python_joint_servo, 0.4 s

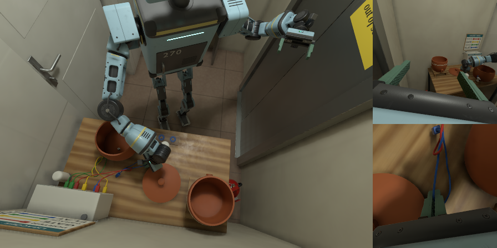R joints 71 32 -82 69 -133 92 117, 513 -345 26, -4 -48 -88, -96 -22 16, 4. L joints -1 48 60 121 121 -70 135, 342 434 484, 72 -69 -7, -69 -70 -19, 110. Torso joints 492. Base. Camera 725 -265 1103, -32 19 -93, 34 94 7
right.servo_j([1.242, 0.558, -1.429, 1.201, -2.328, 1.606, 2.037])
right.gripper.move(0.004)
left.servo_j([-0.026, 0.842, 1.048, 2.118, 2.120, -1.221, 2.356])
left.gripper.move(0.110)
torso.move(0.492)
base.move(0.000, 0.000, 0.000)

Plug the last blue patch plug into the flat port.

right.servo_j([1.246, 0.535, -1.434, 1.196, -2.324, 1.617, 2.023])
right.gripper.move(0.005)
left.servo_j([-0.026, 0.842, 1.048, 2.117, 2.121, -1.222, 2.355])
